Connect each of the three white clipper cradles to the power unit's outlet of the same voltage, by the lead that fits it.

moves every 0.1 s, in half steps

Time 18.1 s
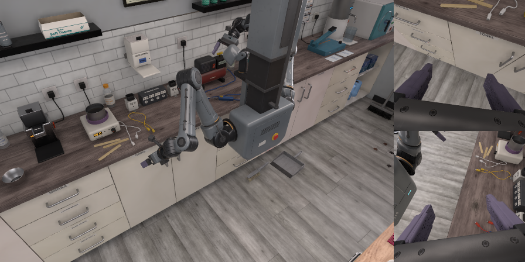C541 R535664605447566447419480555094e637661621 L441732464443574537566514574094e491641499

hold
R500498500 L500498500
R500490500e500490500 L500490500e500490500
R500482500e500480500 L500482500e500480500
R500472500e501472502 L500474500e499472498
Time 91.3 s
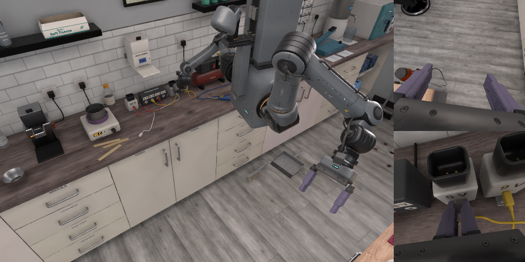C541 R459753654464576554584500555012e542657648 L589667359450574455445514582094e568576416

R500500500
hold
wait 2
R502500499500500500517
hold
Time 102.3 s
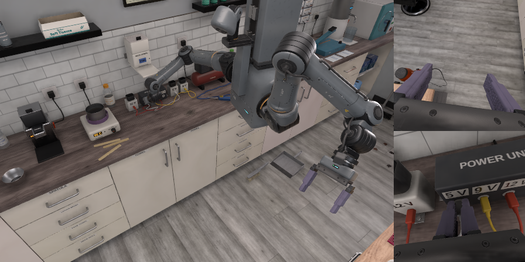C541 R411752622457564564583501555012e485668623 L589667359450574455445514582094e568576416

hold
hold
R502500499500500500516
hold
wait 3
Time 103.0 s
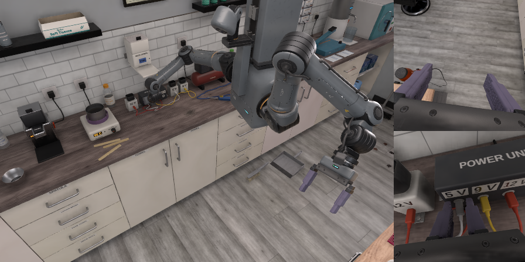C541 R411752622457564564583501555029e486668623 L589667359450574455445514582094e568576416

hold
hold
R502496495
R507490489
R517486477
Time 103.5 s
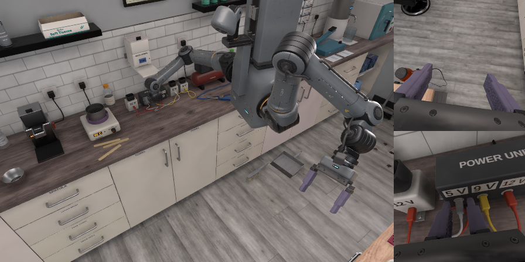C541 R412751621457564564583501555028e485667623 L589667359450574455445514582094e568576416

R526482467499500498500
R537476455499492498500
R544472446497478499500e509472514
R543472448497460497500e535456538
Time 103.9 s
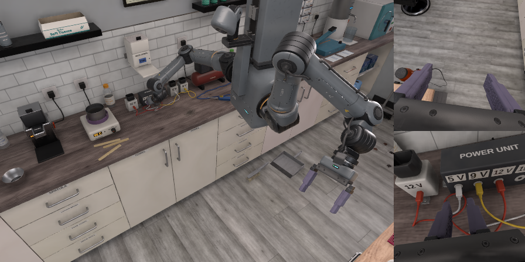C541 R419746611453565559578501562028e486665624 L589667359450574455445514582094e568576416

R532472454496446495500e573460567
R529470457499442496500e603474579 Le501498497
R526464454501442502500
R524460455502448506500
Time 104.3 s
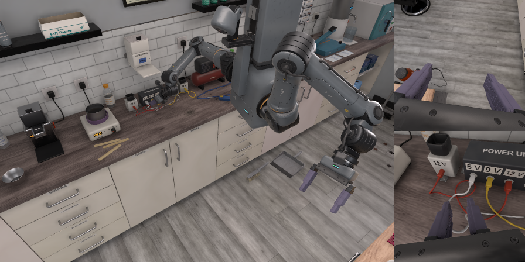C541 R426739600434566535547500588028e505658638 L589667359450574455445514583094e568576416

R524460459502462506500
R519468465501478504500
R513480476501490502500
R506488487
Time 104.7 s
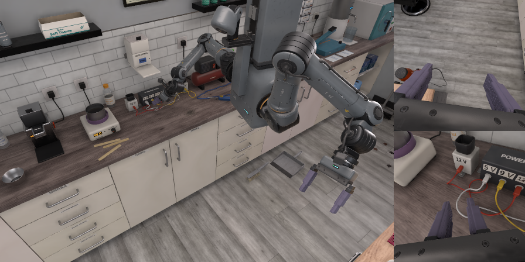C541 R430733593427564523529500596028e515656643 L589667359450574455445514582094e568576416

R502494495500498500500
hold
hold
hold
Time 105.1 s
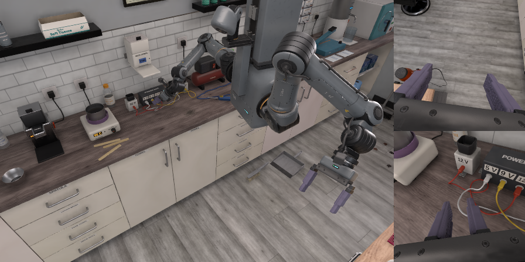C541 R430732592427564522528500596028e516656643 L589667359450574455445514582094e568576416

hold
hold
hold
hold
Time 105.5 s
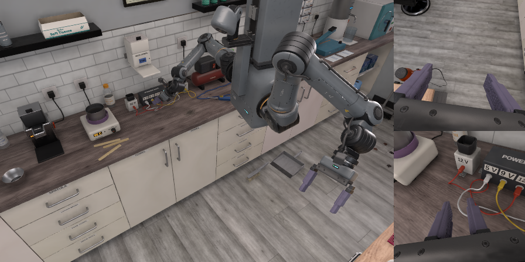C541 R430732592427564522529500596028e516656643 L589667359450574455445514582094e568576416

hold
hold
hold
hold
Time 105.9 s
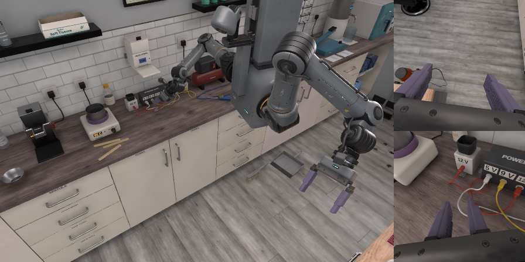C541 R430732592427564522529500596028e516656643 L589667359450574455445514582094e568576416

done
